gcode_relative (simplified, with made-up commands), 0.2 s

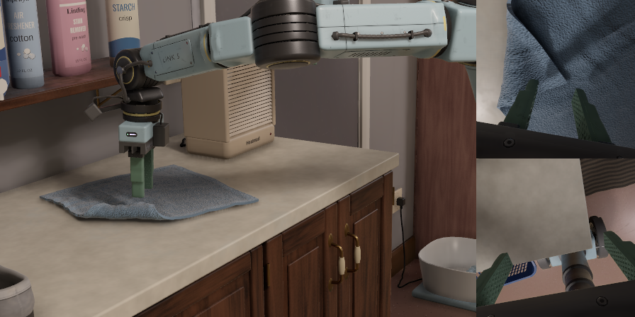R 422 22 1055, 0 0 -100, 0 -100 0, 110. L 511 506 885, 5 3 -100, 44 -90 0, 42. Camera -421 1465 1294, 58 -77 -27, -80 -59 -4

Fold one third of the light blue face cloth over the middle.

T2 G91 G1 X1.7 Y1.2 Z-2.4
